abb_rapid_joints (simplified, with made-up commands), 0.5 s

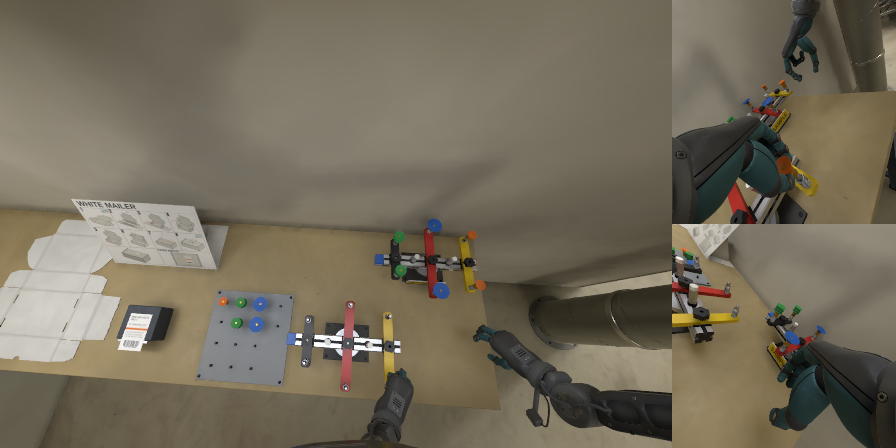R joints -42 102 -49 119 -78 -39 147, 156 -428 1053, 1 0 -100, 93 38 1, 38, tips 15 20 124, 24 73 126, 6 74 125, -10 40 66. L joints -29 8 -72 104 -52 -54 42, 72 -155 1045, 6 -3 -100, -78 62 -7, 15, tips 15 -33 124, 24 -63 125, 6 -63 125, -10 -42 59. Torso joints 696. Base. Camera 219 -3 1836, 40 -2 -92, -5 -100 0
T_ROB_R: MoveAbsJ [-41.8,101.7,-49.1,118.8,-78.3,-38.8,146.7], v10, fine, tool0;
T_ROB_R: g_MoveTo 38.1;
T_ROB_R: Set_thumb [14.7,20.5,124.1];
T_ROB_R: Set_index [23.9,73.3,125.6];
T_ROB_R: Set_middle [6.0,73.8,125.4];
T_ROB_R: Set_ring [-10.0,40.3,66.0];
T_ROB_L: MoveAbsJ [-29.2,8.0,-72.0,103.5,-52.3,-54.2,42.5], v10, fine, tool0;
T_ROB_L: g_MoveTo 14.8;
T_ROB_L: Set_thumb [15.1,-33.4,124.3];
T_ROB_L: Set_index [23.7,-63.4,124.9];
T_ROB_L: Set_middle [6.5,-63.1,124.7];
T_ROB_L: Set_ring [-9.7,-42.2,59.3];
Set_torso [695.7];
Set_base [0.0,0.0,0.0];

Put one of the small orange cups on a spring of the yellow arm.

T_ROB_R: MoveAbsJ [-41.8,101.7,-49.2,118.8,-78.4,-38.8,146.8], v10, fine, tool0;
T_ROB_R: g_MoveTo 37.9;
T_ROB_R: Set_thumb [14.6,20.7,124.1];
T_ROB_R: Set_index [23.8,73.8,125.6];
T_ROB_R: Set_middle [6.0,73.7,125.4];
T_ROB_R: Set_ring [-10.0,40.1,66.0];
T_ROB_L: MoveAbsJ [-28.7,7.3,-71.8,102.2,-52.0,-53.8,42.5], v20, fine, tool0;
T_ROB_L: g_MoveTo 0.3;
T_ROB_L: Set_thumb [15.6,-38.4,123.1];
T_ROB_L: Set_index [23.8,-60.7,124.8];
T_ROB_L: Set_middle [6.3,-61.3,124.0];
T_ROB_L: Set_ring [-9.7,-42.2,59.2];
Set_base [0.0,0.1,0.0];
